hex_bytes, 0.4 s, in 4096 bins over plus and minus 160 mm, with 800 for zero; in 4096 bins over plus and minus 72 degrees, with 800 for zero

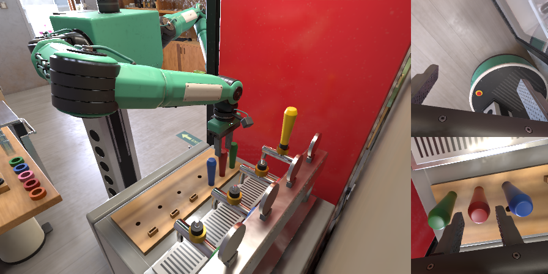R 56 448 612, -1 100 0, -67 0 -75, 44. L 54 599 1249, 0 100 -1, 2 -1 -100, 110. Base. Camera 1431, 0 55 84, 100 1 0

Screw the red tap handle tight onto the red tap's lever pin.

7FF7F994780080080099A800800800800800800000800800800
